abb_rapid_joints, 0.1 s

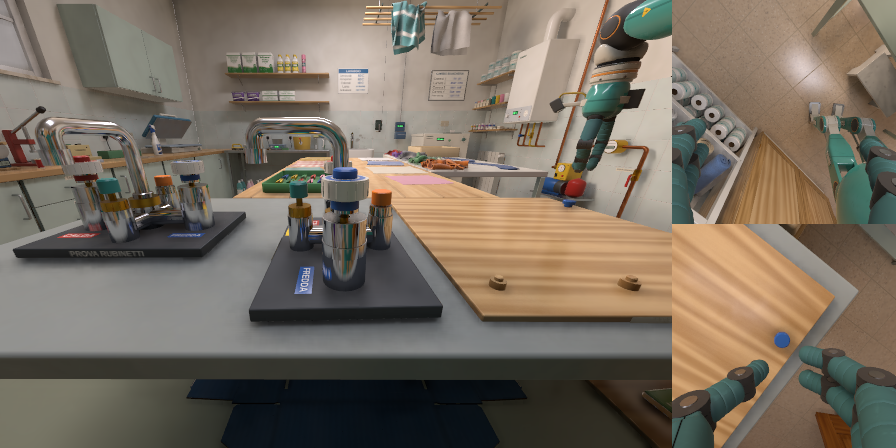R joints 125 134 -115 60 -83 88 -132, 150 -801 964, 0 -4 -100, -15 -99 4, 25, tips 0 -22 146, 12 21 147, -12 20 147. L joints 99 117 -49 124 -56 105 -51, 300 380 1117, 0 0 -100, 0 -100 0, 126, tips 0 75 145, 12 -74 147, -12 -74 147. Torso joints 437. Base. Head -46 20. Camera 168 -67 1015, 65 -68 -34, -72 -70 0
T_ROB_R: MoveAbsJ [125.3,133.8,-115.4,60.3,-82.8,88.3,-131.5], vmax, fine, tool0;
T_ROB_R: g_MoveTo 25.2;
T_ROB_R: Set_thumb [0.0,-21.8,145.6];
T_ROB_R: Set_index [11.5,20.9,146.8];
T_ROB_R: Set_middle [-11.5,20.2,146.5];
T_ROB_L: MoveAbsJ [98.9,117.4,-49.5,123.9,-56.1,104.8,-51.1], vmax, fine, tool0;
T_ROB_L: g_MoveTo 126.1;
T_ROB_L: Set_thumb [0.0,75.1,145.4];
T_ROB_L: Set_index [11.5,-74.0,146.6];
T_ROB_L: Set_middle [-11.5,-74.0,146.6];
Set_torso [436.7];
Set_base [0.0,0.0,0.0];
Set_head [-45.9,20.0];

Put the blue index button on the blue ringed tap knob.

T_ROB_R: g_MoveTo 25.1;
T_ROB_R: Set_thumb [0.0,-22.1,145.6];
T_ROB_R: Set_index [11.5,21.0,146.8];
T_ROB_R: Set_middle [-11.5,20.3,146.5];
Set_base [-0.1,-0.2,0.0];
